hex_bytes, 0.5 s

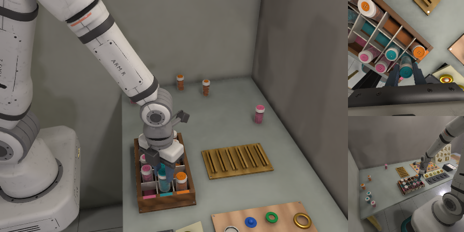R -57 621 544, 0 100 0, 80 0 -60, 30. Base. Camera 704, -3 61 79, 100 5 0

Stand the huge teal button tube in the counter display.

7FA802914800800800C56800800800
